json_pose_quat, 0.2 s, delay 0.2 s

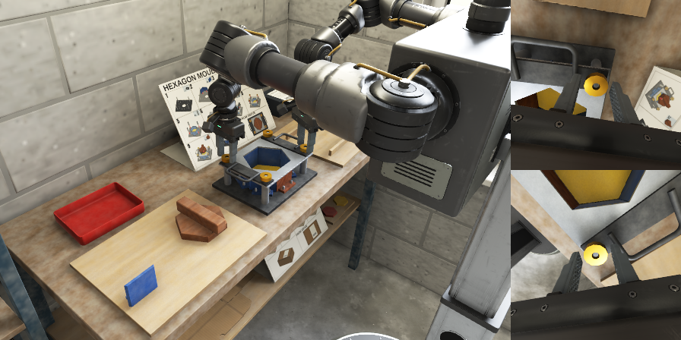R 480 -128 121, 0 0 -100, 94 -35 0, 43. L 615 84 121, 0 0 -100, 100 -4 0, 43. Camera -144 808 786, 55 -62 -57, -74 -67 1
{"right": {"position": [0.480, -0.128, 0.121], "rotation": [0.001, 0.823, 0.568, 0.000], "gripper": 0.043}, "left": {"position": [0.615, 0.084, 0.121], "rotation": [0.002, -0.721, -0.692, 0.001], "gripper": 0.043}}

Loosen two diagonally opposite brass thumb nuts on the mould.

{"right": {"position": [0.480, -0.127, 0.121], "rotation": [0.000, 0.988, 0.152, -0.001]}, "left": {"position": [0.615, 0.084, 0.120], "rotation": [0.002, -0.950, -0.312, 0.000]}}
